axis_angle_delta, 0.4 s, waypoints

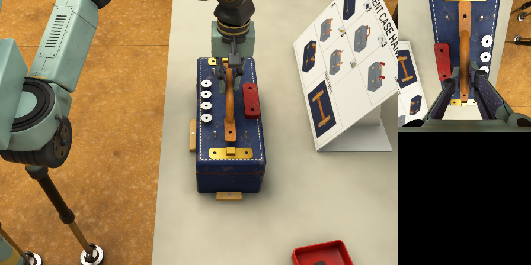R 633 118 1000, 0 0 -100, -100 9 0, 16. Base. Camera 521 -524 1639, 4 62 -78, 100 -8 -1

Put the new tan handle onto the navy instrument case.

position: 0.0 0.0 -1.0; gripper: 1.0
base: 0.0 0.0 0.0
